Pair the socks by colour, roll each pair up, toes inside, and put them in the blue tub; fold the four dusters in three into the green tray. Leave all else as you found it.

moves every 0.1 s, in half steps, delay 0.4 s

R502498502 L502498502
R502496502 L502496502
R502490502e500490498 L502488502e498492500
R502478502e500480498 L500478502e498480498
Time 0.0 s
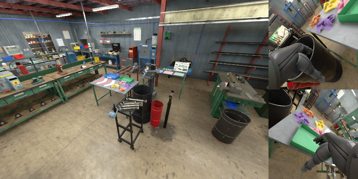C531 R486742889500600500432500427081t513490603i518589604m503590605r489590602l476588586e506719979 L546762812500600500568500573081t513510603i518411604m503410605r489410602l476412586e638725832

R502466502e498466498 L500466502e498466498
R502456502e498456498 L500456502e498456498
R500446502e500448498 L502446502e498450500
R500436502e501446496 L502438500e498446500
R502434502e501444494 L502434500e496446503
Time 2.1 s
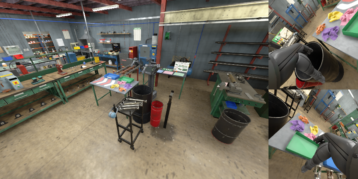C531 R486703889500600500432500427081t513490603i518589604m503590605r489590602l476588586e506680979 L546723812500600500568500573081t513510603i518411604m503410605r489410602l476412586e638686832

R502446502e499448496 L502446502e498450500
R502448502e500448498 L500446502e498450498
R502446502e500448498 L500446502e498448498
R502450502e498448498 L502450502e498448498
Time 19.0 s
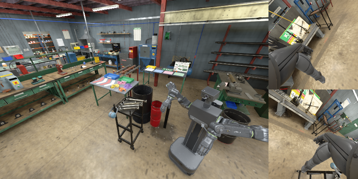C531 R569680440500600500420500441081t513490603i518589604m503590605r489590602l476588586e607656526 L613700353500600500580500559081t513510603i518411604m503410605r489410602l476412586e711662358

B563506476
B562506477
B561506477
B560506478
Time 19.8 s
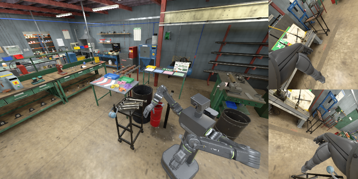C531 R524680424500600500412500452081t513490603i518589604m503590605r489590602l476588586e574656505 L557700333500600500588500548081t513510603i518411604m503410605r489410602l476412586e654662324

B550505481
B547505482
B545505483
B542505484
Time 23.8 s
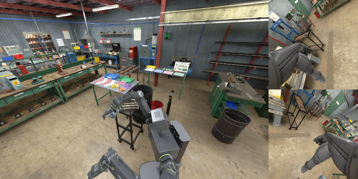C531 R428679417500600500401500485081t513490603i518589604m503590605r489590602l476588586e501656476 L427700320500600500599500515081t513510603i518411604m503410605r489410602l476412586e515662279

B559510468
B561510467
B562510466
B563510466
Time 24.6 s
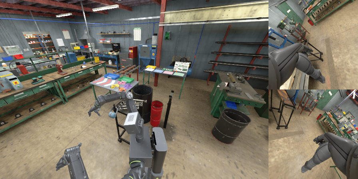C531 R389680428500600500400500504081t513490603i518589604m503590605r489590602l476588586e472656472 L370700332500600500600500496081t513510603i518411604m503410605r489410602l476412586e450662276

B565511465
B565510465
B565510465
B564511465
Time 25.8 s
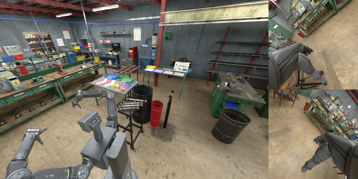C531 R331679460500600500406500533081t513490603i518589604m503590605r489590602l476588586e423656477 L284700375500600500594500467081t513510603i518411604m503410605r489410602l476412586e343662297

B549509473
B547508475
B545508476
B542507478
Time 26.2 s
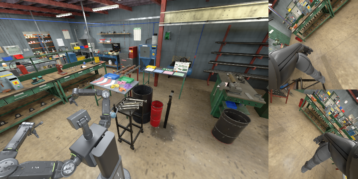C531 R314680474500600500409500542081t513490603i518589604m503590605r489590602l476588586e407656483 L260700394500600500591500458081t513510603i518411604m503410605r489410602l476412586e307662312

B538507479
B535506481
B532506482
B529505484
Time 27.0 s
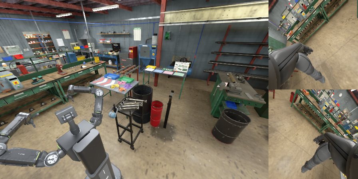C531 R297680494500600500415500553081t513490603i518589604m503590605r489590602l476588586e390656491 L233700420500600500585500447081t513510603i518411604m503410605r489410602l476412586e272662332

B511502494
B508501496
hold
B502501499
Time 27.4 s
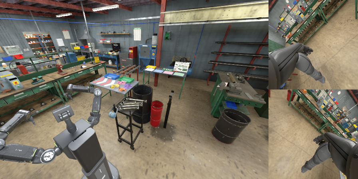C531 R292680499500600500417500556081t513490603i518589604m503590605r489590602l476588586e385656494 L226700428500600500583500444081t513510603i518411604m503410605r489410602l476412586e261662340

B503501499
B506501497
B509501496
B513502494
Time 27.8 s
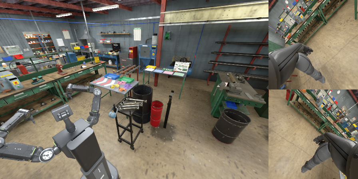C531 R290680501500600500417500556081t513490603i518589604m503590605r489590602l476588586e383656495 L223700431500600500583500444081t513510603i518411604m503410605r489410602l476412586e257662342

B516502493
B520503492
B523503490
B526504489
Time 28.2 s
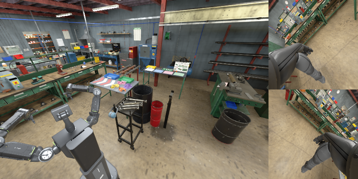C531 R288680504500600500418500557081t513490603i518589604m503590605r489590602l476588586e380656496 L221700434500600500582500443081t513510603i518411604m503410605r489410602l476412586e253662346

B528504487
B531505486
B534505485
B537505484
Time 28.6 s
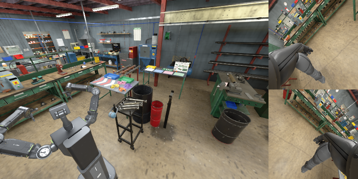C531 R283680510500600500420500560081t513490603i518589604m503590605r489590602l476588586e375656500 L214700442500600500580500440081t513510603i518411604m503410605r489410602l476412586e243662353

B540505483
B543506481
B545507480
B548507479
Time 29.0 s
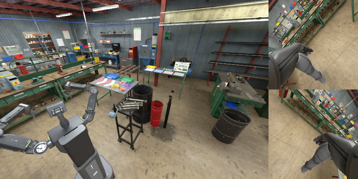C531 R277680518500600500422500563081t513490603i518589604m503590605r489590602l476588586e369656504 L205700453500600500578500437081t513510603i518411604m503410605r489410602l476412586e233662361

B550507479
B552507478
B553507477
B555507475
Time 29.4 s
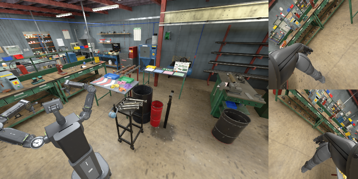C531 R268680531500600500426500567081t513490603i518589604m503590605r489590602l476588586e360656511 L192700470500600500574500433081t513510603i518411604m503410605r489410602l476412586e216662376

B557507475
B559508474
B560508474
B561508473
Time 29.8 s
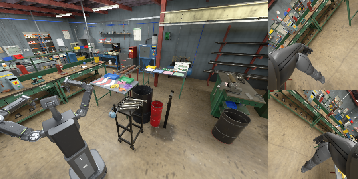C531 R258680547500600500430500572081t513490603i518589604m503590605r489590602l476588586e348656521 L178700491500600500570500428081t513510603i518411604m503410605r489410602l476412586e196662396

B562508473
B563508472
B564508472
B565509472
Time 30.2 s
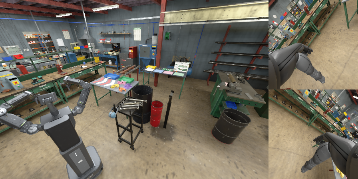C531 R247680569500600500437500578081t513490603i518589604m503590605r489590602l476588586e334656536 L163700520500600500563500422081t513510603i518411604m503410605r489410602l476412586e170662426

B565509472
B565508472
B565508472
B565508472
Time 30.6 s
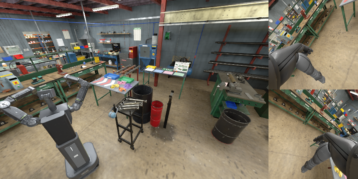C531 R239680587500600500443500582081t513490603i518589604m503590605r489590602l476588586e325656547 L152700545500600500557500418081t513510603i518411604m503410605r489410602l476412586e155662447

B564509472
B564509472
B563508472
B562508473
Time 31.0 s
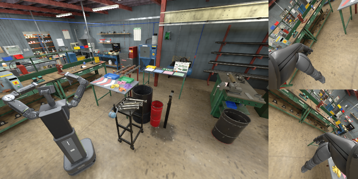C531 R232680610500600500450500586081t513490603i518589604m503590605r489590602l476588586e314656563 L141700575500600500550500414081t513510603i518411604m503410605r489410602l476412586e136662477

B561508473
B560508474
B559508474
B557508475
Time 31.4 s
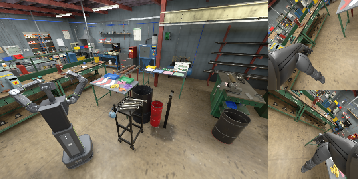C531 R226680632500600500457500590081t513490603i518589604m503590605r489590602l476588586e304656578 L133700605500600500543500410081t513510603i518411604m503410605r489410602l476412586e120662508

B556507476
B554507477
B552507477
B550507478
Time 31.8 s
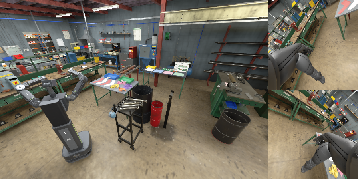C531 R223680654500600500464500593081t513490603i518589604m503590605r489590602l476588586e297656594 L128700633500600500536500407081t513510603i518411604m503410605r489410602l476412586e107662538

B548506479
B545506480
B542506481
B540506483
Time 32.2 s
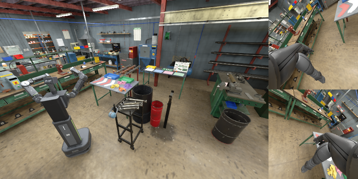C531 R222680673500600500470500596081t513490603i518589604m503590605r489590602l476588586e291656609 L126700659500600500530500404081t513510603i518411604m503410605r489410602l476412586e098662566

B538505484
B535505485
B532505486
B529504487
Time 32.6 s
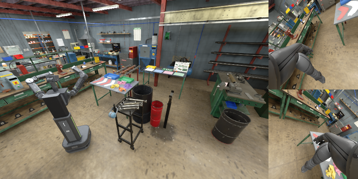C531 R222680689500600500476500597081t513490603i518589604m503590605r489590602l476588586e287656621 L125700681500600500524500403081t513510603i518411604m503410605r489410602l476412586e092662590

B526503489
B522503490
B519503491
B516503493
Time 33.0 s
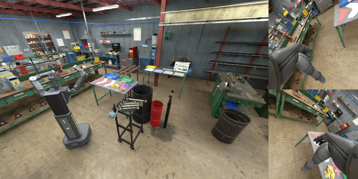C531 R222680702500600500480500598081t513490603i518589604m503590605r489590602l476588586e284656631 L125700698500600500520500402081t513510603i518411604m503410605r489410602l476412586e088662609

B513502495
B510501496
B507501497
hold
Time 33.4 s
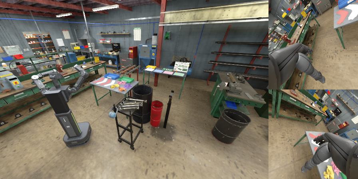C531 R223680709500600500483500599081t513490603i518589604m503590605r489590602l476588586e283656638 L126700708500600500517500401081t513510603i518411604m503410605r489410602l476412586e086662622

B503501498
B506501496
B511502492
B517503489
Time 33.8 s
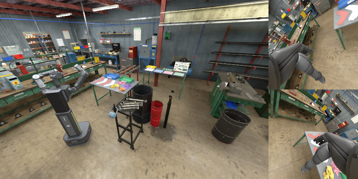C531 R223680713500600500484500599081t513490603i518589604m503590605r489590602l476588586e282656641 L126700713500600500516500401081t513510603i518411604m503410605r489410602l476412586e085662627

B523505485
B529506482
B533506479
B538507476
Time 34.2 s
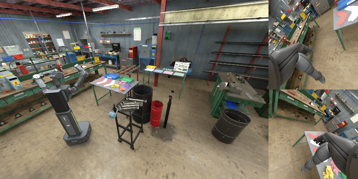C531 R224679714500600500486500599081t513490603i518589604m503590605r489590602l476588586e282656642 L127699716500600500514500401081t513510603i518411604m503410605r489410602l476412586e084662631

B542508472
B547508469
B550508468
B553509466
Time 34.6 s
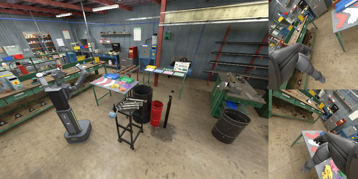C531 R227680727500600500492500600081t513490603i518589604m503590605r489590602l476588586e280656651 L130700734500600500508500400081t513510603i518411604m503410605r489410602l476412586e083662653

B556510464
B559510462
B561510461
B561511460
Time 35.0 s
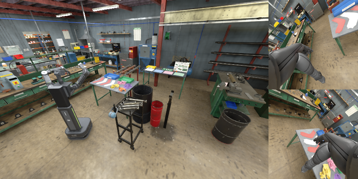C531 R233680740500600500500500600081t513490603i518589604m503590605r489590602l476588586e280656659 L137700756500600500500500400081t513510603i518411604m503410605r489410602l476412586e083662675

B562511460
B562510460
B562510460
B561511460
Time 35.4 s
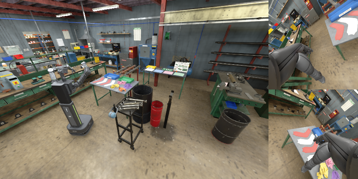C531 R244680761500600500513500599081t513490603i518589604m503590605r489590602l476588586e280656675 L151700788500600500487500401081t513510603i518411604m503410605r489410602l476412586e088662719

B560511461
B558510463
B556509465
B553509466
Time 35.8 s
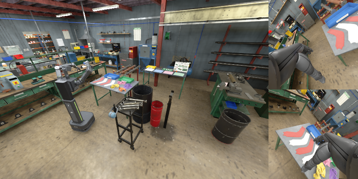C531 R255680776500600500523500597081t513490603i518589604m503590605r489590602l476588586e282656686 L165700813500600500477500403081t513510603i518411604m503410605r489410602l476412586e094662746

B549509468
B545508471
B541507473
B536507476
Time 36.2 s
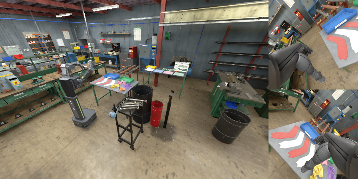C531 R268680791500600500533500594081t513490603i518589604m503590605r489590602l476588586e285656699 L183700838500600500467500406081t513510603i518411604m503410605r489410602l476412586e105662779

B532506479
B527505483
B521504487
B515503490
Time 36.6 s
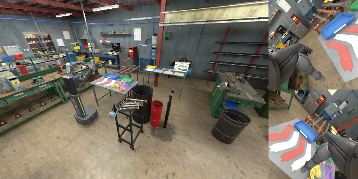C531 R279680802500600500541500591081t513490603i518589604m503590605r489590602l476588586e289656708 L198700855500600500459500409081t513510603i518411604m503410605r489410602l476412586e116662804

B510502493
hold
hold
hold
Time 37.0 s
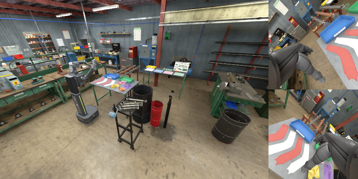C531 R286680807500600500546500589081t513490603i518589604m503590605r489590602l476588586e291656714 L208700865500600500454499411081t513510603i518411604m503410605r489410602l476412586e124662819

B502498502
B509491510
B518481523
B528472535
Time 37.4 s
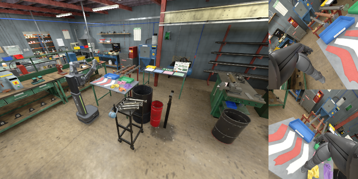C531 R287680808500600500546500589081t513490603i518589604m503590605r489590602l476588586e292656715 L209700866500600500454500411081t513510603i518411604m503410605r489410602l476412586e126662822

B536464544
B542459550
B544457554
B544457554
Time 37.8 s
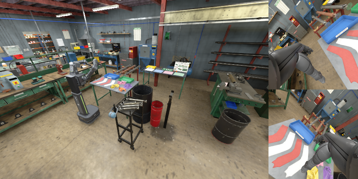C531 R290679816500600500541500591081t513490603i518589604m503590605r489590602l476588586e301657725 L209700870500600500459500409081t513510603i518411604m503410605r489410602l476412586e130662822

B540460550
B535466542
B527474533
B517483521
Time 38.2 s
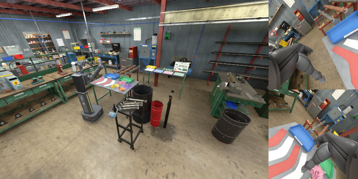C531 R301680841500600500527500596081t513490603i518589604m503590605r489590602l476588586e324656752 L212700881500600500473500404081t513510603i518411604m503410605r489410602l476412586e139662821

hold
hold
hold
hold
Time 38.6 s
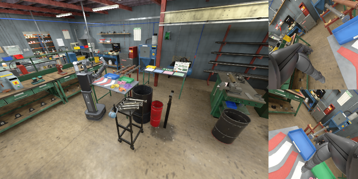C531 R304680857500600500517501598081t513490603i518589604m503590605r489590602l476588586e335656768 L212700889500600500483500402081t513510603i518411604m503410605r489410602l476412586e144662821

hold
hold
hold
hold
